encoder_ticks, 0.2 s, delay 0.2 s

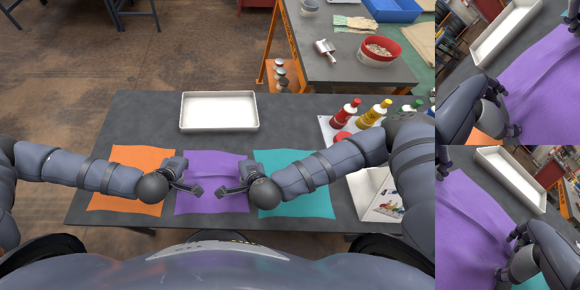R joints 65 32 -122 129 7 -85 114, 340 -87 875, 0 0 -100, 100 7 0, 36, tips 15 11 125, 15 82 126, 6 43 74, -10 40 66, -21 39 59. L joints 60 44 -115 130 3 -76 100, 350 119 875, 0 0 -100, -99 17 0, 40, tips 15 -9 125, 15 -85 126, 6 -43 73, -10 -40 66, -21 -39 59. Torso joints 810. Base. Head 0 60. Camera 117 0 1504, 50 0 -87, 0 -100 0
2789,2415,655,3511,2133,1080,3340,36,15,11,125,15,82,126,6,43,74,-10,40,66,-21,39,59,2730,2548,734,3524,2086,1185,3185,40,15,-9,125,15,-85,126,6,-43,73,-10,-40,66,-21,-39,59,810,0,0,2048,2048,2732

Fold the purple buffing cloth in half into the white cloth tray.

2793,2412,642,3503,2129,1089,3351,42,15,7,125,15,86,126,6,43,75,-10,40,67,-21,39,60,2722,2544,732,3515,2078,1189,3189,42,15,-7,125,15,-86,126,6,-43,74,-10,-40,67,-21,-39,60,810,0,0,2048,2048,2730
